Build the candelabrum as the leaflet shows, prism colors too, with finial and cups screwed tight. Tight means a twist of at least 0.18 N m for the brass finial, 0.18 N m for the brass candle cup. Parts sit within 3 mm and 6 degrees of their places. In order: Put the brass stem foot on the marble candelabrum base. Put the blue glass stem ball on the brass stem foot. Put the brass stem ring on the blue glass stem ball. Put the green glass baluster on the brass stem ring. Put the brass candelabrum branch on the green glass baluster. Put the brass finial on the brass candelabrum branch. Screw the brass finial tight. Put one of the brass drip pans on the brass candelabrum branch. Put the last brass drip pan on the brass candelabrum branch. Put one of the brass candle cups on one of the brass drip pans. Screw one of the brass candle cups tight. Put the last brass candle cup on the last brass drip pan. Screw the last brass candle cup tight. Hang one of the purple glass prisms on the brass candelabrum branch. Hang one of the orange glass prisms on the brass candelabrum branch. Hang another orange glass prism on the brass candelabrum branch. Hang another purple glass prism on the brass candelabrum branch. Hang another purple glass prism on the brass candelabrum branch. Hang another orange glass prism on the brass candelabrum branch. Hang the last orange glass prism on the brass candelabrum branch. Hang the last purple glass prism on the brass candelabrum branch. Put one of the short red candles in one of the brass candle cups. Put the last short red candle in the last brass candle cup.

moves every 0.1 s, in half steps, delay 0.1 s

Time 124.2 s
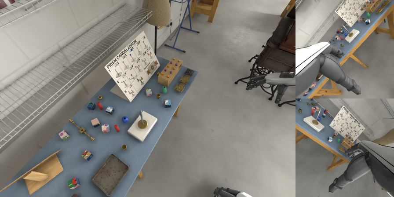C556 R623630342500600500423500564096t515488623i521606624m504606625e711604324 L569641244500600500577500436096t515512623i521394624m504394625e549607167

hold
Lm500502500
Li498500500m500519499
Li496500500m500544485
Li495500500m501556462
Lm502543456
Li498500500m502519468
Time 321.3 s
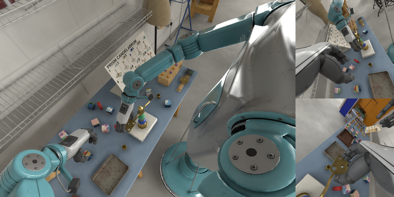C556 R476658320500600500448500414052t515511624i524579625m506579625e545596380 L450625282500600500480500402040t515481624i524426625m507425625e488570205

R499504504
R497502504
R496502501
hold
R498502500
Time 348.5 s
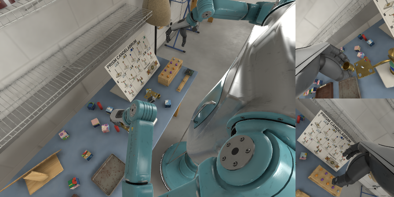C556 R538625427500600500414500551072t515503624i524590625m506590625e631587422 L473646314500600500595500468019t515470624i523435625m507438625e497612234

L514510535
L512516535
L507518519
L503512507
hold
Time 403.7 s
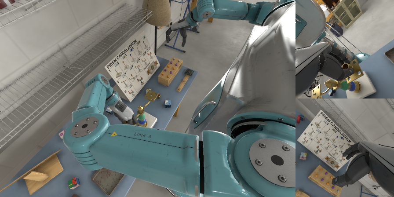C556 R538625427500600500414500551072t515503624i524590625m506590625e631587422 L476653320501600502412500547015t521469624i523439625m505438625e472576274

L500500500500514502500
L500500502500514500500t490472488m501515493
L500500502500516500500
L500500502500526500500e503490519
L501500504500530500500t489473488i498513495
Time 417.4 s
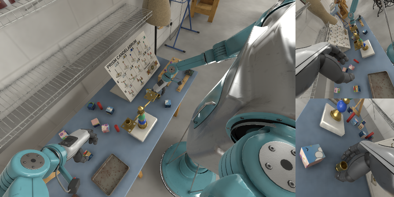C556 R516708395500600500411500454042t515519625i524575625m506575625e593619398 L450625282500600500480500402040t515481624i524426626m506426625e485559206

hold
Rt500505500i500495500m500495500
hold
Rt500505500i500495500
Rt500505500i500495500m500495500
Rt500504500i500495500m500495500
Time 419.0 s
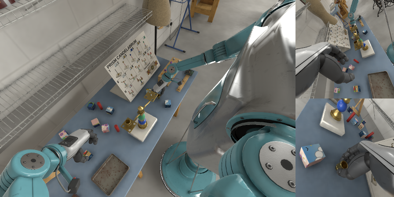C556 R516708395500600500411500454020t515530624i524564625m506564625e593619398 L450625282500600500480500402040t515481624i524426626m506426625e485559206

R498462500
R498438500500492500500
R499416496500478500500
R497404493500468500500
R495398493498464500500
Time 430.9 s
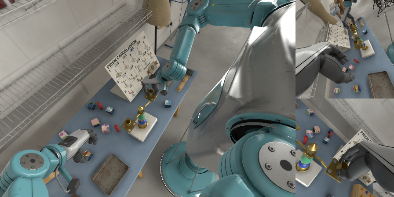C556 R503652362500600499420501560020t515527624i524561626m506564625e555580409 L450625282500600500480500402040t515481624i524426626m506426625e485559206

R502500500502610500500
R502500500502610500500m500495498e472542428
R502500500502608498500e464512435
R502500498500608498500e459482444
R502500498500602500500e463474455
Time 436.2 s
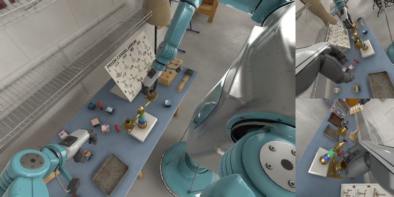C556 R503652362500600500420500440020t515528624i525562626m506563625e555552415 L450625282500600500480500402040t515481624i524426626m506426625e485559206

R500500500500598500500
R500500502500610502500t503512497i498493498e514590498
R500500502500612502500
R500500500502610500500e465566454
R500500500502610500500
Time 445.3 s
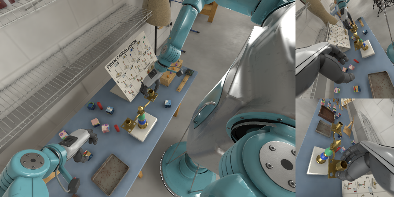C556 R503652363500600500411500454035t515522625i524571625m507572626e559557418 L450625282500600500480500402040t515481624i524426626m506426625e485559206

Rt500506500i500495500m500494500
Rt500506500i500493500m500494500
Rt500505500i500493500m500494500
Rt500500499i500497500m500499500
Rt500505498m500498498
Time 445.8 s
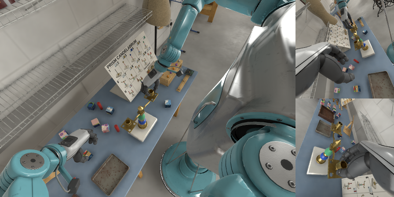C556 R503652363500600500411500454022t515527625i524564626m507564626e559557418 L450625282500600500480500402040t515481624i524426626m506426625e485559206

Rt501510497i499497498m500496498
Rt501513497i499495498m500495498
hold
R500500498500522500500m499494498
R498500498500562500500
R500500500500592500500e509570497
R498500500500602500500
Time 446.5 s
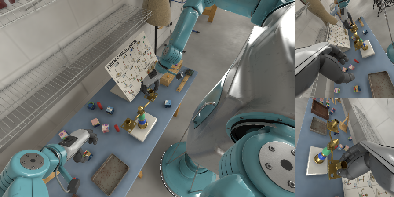C556 R503652363500600500404500472020t514529624i524564625m506564625e561563419 L450625282500600500480500402040t515481624i524426626m506426625e485559206

R498500500502604500500e470564460
R498500500502604502500
R498500500502604502500e457556440
R498500500502604500500
R498500502502604500500e461550431
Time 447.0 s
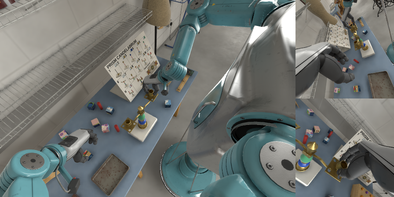C556 R503652363500600500420500560020t514529624i524564625m506563625e555579410 L450625282500600500480500402040t515481624i524426626m506426625e485559206

R498500502502606500500
R498500502502606500500
R498500502502604500500e472524436
R500500502502604500500t504511497m500496498e463490445
R500500502502604500500e461474453
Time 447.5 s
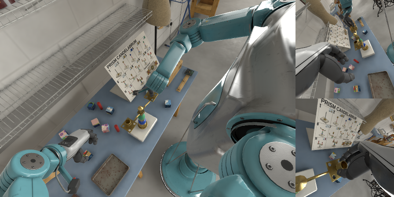C556 R503652363500600500501500600020t514529624i524563625m506563625e547591392 L450625282500600500480500402040t515481624i524426626m506426625e485559206

R500500502502582500500e473480467
R498498502502542500500
hold
hold
hold
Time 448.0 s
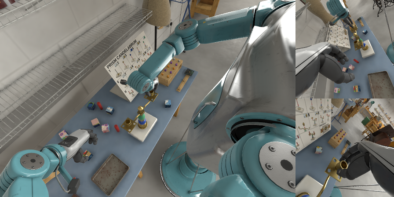C556 R503652362500600500553499584020t515529624i524564625m506563625e542587385 L450625282500600500480500402040t515481624i524426626m506426625e485559206

R500500502500494500500t502508498i499496499m500497499
R499500504500484500500t501503500i500499500m500499500
R499498504500452500500t500499500i500501500m500501500
R498498502500418500500t500499500i500501500m500502500
R500500502500402500500t499499500i500502500m500502500e508464546
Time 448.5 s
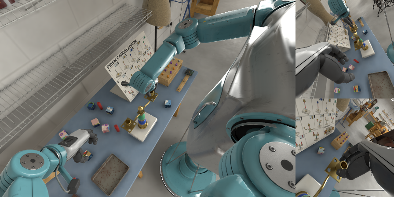C556 R503652363500600500539500592022t515527625i524564626m506564625e542586387 L450625282500600500480500402040t515481624i524426626m506426625e485559206

R502502500500400500500t499498500i500503500m500503500
R502500500500400500500t499495500i500506500m500505500e515456553
R500500500498400500500t500495499i500506500m500506500
R500500500498400498500t500497500e525450557
R502500500500400498500
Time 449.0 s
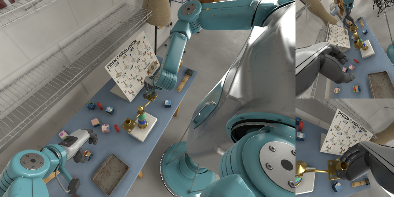C556 R503652363500600500452499588033t515522625i524570626m506570625e545576400 L450625282500600500480500402040t515481624i524426626m506426625e485559206

R500500500500400500500e533446554
R500500500498400500500m501500500
R500500500498400500500e550466553
R500500500498400500500e554480550
R500500502498400500500e544478538
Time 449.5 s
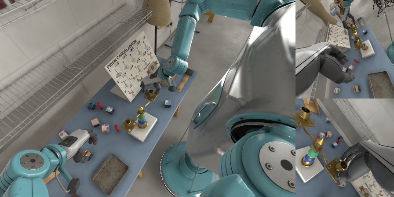C556 R503652363500600501401500515036t515521625i524572626m507572625e554564414 L450625282500600500480500402040t515481624i524426626m506426625e485559206

R498498502498408500500
R496496501498442500500
R496498501498478500500
hold
hold
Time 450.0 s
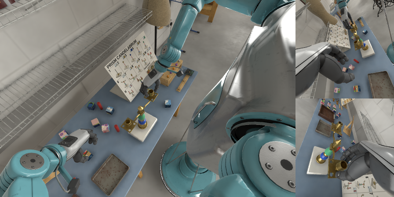C556 R503652363500600501411500453036t515521625i524572626m507572625e558557418 L450625282500600500480500402040t515481624i524426626m506426625e485559206

hold
Rt500507500i500494500m500495500
hold
Rt500507500i500494500m500495500
Rt500506500i500494500m500495500
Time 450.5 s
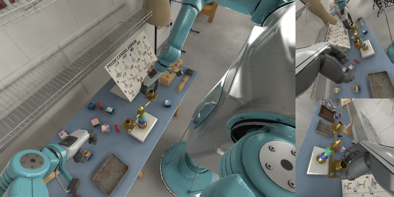C556 R503652363500600500411500454028t515526625i524568626m507568625e558557418 L450625282500600500480500402040t515481624i524426626m506426625e485559206

Rt500501500i500494500m500495500
Ri500499500m500495500
R500500500t501505498i499497499m500499499
Rt501511497i499496498m499498498
Rt501513497i499494498m499497498
Rt501510498i499495499m500497499
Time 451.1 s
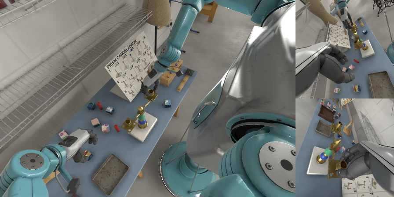C556 R503652363500600500411500454021t515529624i524565626m506565625e558557418 L450625282500600500480500402040t515481624i524426626m506426625e485559206

R500500498500522500500m500497499
R500500498500562500500i499494499
R500500498500592500500t502510498
R500500500500602500500t503511497i499494498m500496498e491574480
R498500500502604500500t503512497m500495498
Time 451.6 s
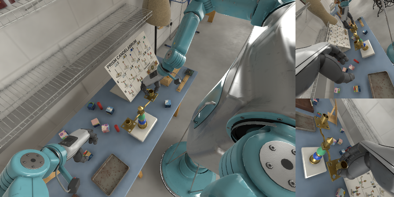C556 R503652363501600500400501499020t514529625i524564626m506565625e561567419 L450625282500600500480500402040t515481624i524426626m506426625e485559206

R498500498502604500500e458556448
R498500498502604502500m500496499
R498500498502604502500e459554432
R498500498502604500500
R498500498502604500500
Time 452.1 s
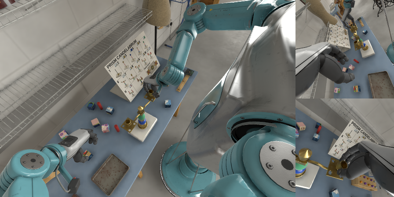C556 R503652362500600500440500580020t514529625i524564626m507564625e553582406 L450625282500600500480500402040t515481624i524426626m506426625e485559206

R498500500502604500500e475544431
R498500500500604500500e468520436
R498500500500604500500e461490445
R498500500502604500500e462476451
R498500500502580500500e473480465
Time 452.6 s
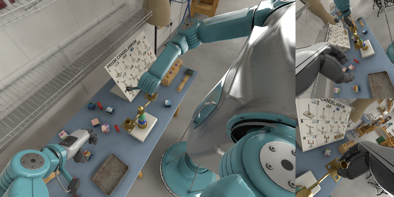C556 R503652362500600500529500596020t513529625i524564626m507564625e545590390 L450625282500600500480500402040t515481624i524426626m506426625e485559206

R498498498500542500500
hold
R500500500
Rt504512497i498493498 L500500500
R500500500500498500500t503509498i499495499m500496499
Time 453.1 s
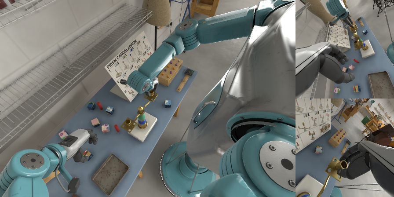C556 R503652362500600500554500584020t514530625i524564626m507565625e542587385 L450625282500600500480500402040t515481624i524426626m506426625e485558206

R500500500500494500500t501503500i500498500m500499500
R498500500500482500500t499500500i500501500m500501500
R498500500500448500500t499499500m500501500
R500500502500414500500t500498500i500502500m500502500e505472539
R500500502500396500500t500497500i500502500m500502500
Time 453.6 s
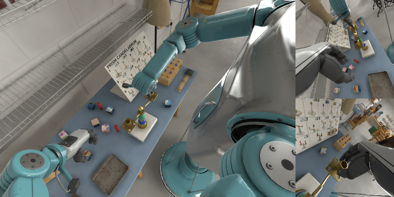C556 R503652362500600500530500595023t514528625i524566626m507567626e542586387 L450625282500600500480500402040t515481624i524426626m506426625e485558206

R500500500500392500500t500494500i500505500m500506500e511456553
R502500500500394500500t501493499i500505499
R502500502500394498500t501496499m500503499
R502500500498394498500e540468566
R500500500498394500500
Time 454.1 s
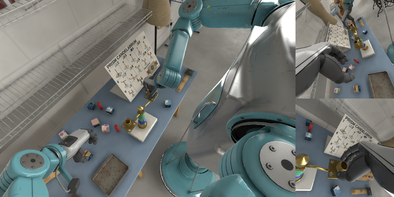C556 R503652362500600501438500578035t514521624i524572625m507572625e546575401 L450625282500600500480500402040t515481624i524426626m506426625e485559206

R500500502498394500500i499500500e546454563
R500500502500392500500
R500500500498392500500e547458548
R500500500498394500500e542464540
R500500502498394500500
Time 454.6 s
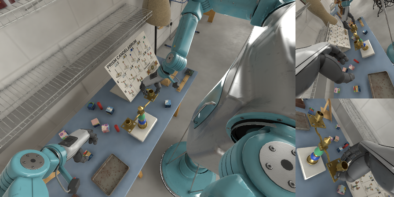C556 R503653362501600501400501492035t515522624i523572625m507572625e557565416 L450625282500600500480500402040t515481624i524426626m506426625e485559206

R497500504498400500500
R495496503498438500500
R493496503498478500500
hold
hold
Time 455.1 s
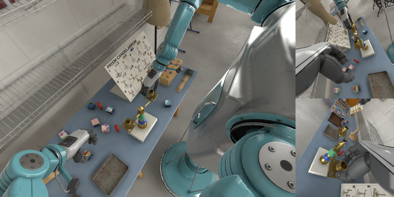C556 R503652362500600500421500439035t515522624i523572625m507572625e556553415 L450625282500600500480500402040t515481624i524426626m506426625e485559206

hold
hold
hold
R498500500
hold
hold
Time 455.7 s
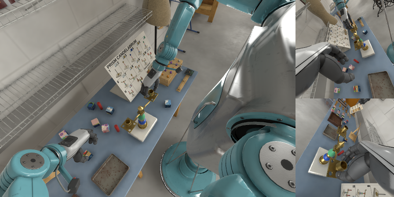C556 R503652363500600500421500439035t515522624i523572625m507572625e555553415 L450625282500600500480500402040t515481624i524426626m506426625e485559206

Rt501502500i500499500m500498500
Rt501504500i500496500m500496500
hold
Rt500503500i500496500m500496500
Rt500503500i500496500m500496500
Rm500496500
Rt500500501i500496500m500496500
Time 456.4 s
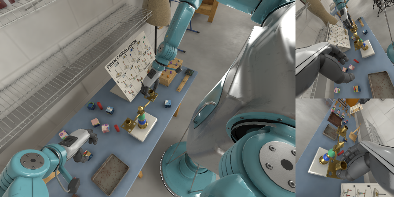C556 R503652363500600500421500439026t515526624i523567625m507566625e555553415 L450625282500600500480500402040t515481624i524426626m506426625e485559206

Rt500498500i500496500m500496500
Rm500499500
Rt500504499i500500499
Rt500509499i500499499m500498499
Rt501512498i499497499m500496499
R500500500500506500500t501510498i499496499m500496498
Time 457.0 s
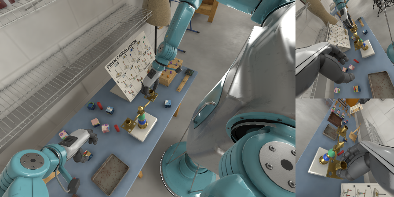C556 R503652363500600500421500439022t515527624i524564625m507563625e555553415 L450625282500600500480500402040t515481624i524426626m506426625e485559206

R498502498500542500500i499494499m499495498
R500502498500584500500e544586530
R500500500500606500500t501511498i500496499
R500500500500612502500m500496499e500584486
R500500500500612502500
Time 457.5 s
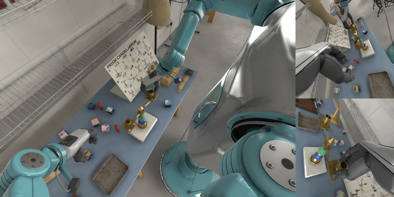C556 R503652363501600500400501494020t514528624i524563625m506563625e561566419 L450625282500600500480500402040t515481624i524426626m506426625e485559206

R500500500502612500500e460566447
R500500500502612500500e454560435
R498500498502610500500
R498500498502610500500t503510497m500495498e462556427
R500500498502612500500
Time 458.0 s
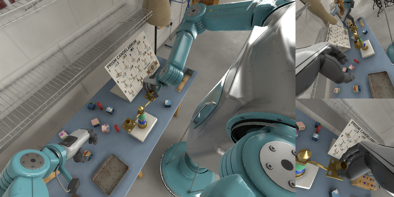C556 R503652363501600500441501581020t513528624i524563625m506563625e553583406 L450625282500600500480500402040t515481624i524426626m506426625e485559206

R500500498502612500500e472544426
R498500498502612500500e465510433
R498500498502610500500e457480442
R498500498502604500500e465474456
R498500498500568500500
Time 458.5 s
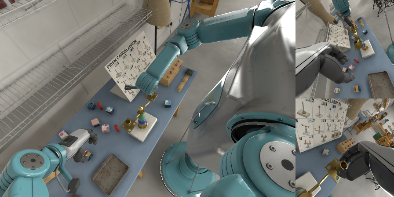C556 R503652363501600500535500594020t514528624i524563625m506563625e544589389 L450625282500600500480500402040t515481624i524426626m506426625e485559206

Rt504510498
R498500498500504502500
hold
R498500500
R498500500500498500500t501505499i499497499m500497499
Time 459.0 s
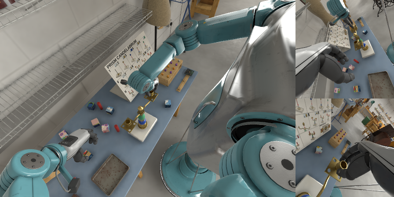C556 R503652362500600500553500585020t515529624i524564625m506563625e542588385 L450625282500600500480500402040t515481624i524426626m506426625e485559206

R498500500500492500500t499500500i500499500m500499500
R498500500500466500500t500499500i500501500m500501500e498486512
R498500500500430500500t500498500i500502500m500502500
R498500502500402500500t500498500i500502500m500502500
R498500500500392500500t500497500i500503500m500502500e509456552
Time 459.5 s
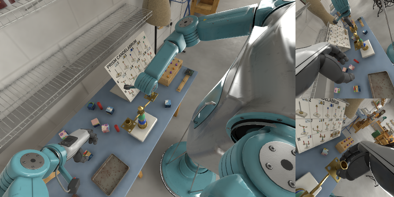C556 R503652362500600500521500598024t515527624i524566625m506566625e542585388 L450625282500600500480500402040t515481624i524426626m506426625e485559206

R500500500500392500500t500496500i500505500m500507500
R502500500500394498500
R502500500498394498500i500503500m500504500e536464565
R500500500498394500500
R500500502498394500500t500499500i500501500
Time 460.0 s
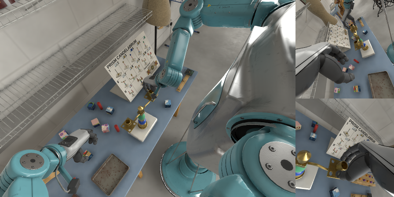C556 R503652362500600500430500572034t515523624i524571625m506572625e547575403 L450625282500600500480500402040t515481624i524426626m506426625e485559206

R500500502500394500500
R500500500498392500500
R500500502498392500500e543458544
R500500502498394500500e530458529
R498500502498394500500
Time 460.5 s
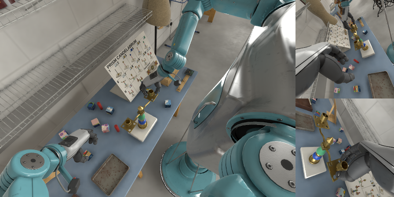C556 R503653362500600501402500482035t515522624i524572625m506572625e558564417 L450625282500600500480500402040t515481624i524426626m506426625e485559206

R496498501498416500500
R493496503498458500500
hold
hold
hold
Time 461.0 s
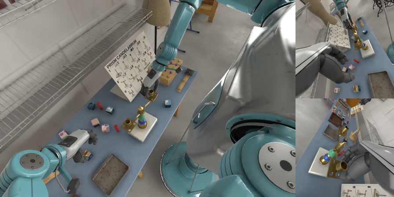C556 R503652362500600500421500438035t515522624i524572625m506572625e555553415 L450625282500600500480500402040t515481624i524426626m506426625e485559206

hold
hold
Rt500505500i500496500m500495500
hold
Ri500496500m500495500
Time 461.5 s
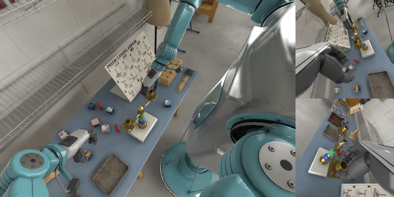C556 R503652362500600500421500439031t515524624i524570625m506570625e555553415 L450625282500600500480500402040t515481624i524426626m506426625e485559206

Rt500504500i500495500m500495500
Rt500504500m500495500
Rt500499500i500495500m500495500
Ri500495500m500499500
Rt500501500i499500500m500499499
Rt501507499i499500500m500497499
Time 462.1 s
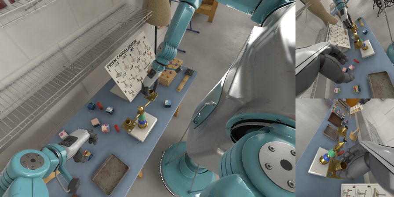C556 R503652362500600500421500439023t515525624i524563626m506564626e555553415 L450625282500600500480500402040t515481624i524426626m506426625e485559206

Rt501511498i499498499m500496498
R500500500500524500500t501509498
R500502498500566500500i500496499m500495498e540570529
R500500498500598500500t501509498
R500500500500608502500t501510498e514590498
R500500500502610502500t502511498i499496499m499494499
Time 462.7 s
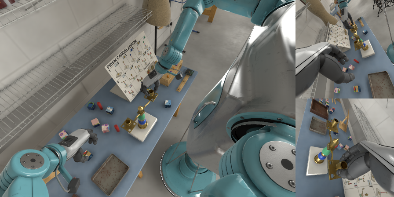C556 R503652363501600500403501475021t514528624i524563625m507563625e561564419 L450625282500600500480500402040t515481624i524426626m506426625e485558206

R498500498502612500500t502511497m499494498e465568454
R498500498500612500500
R498500498500612502500e455558431
R498500498502610502500
R496500497502610500500e462552423
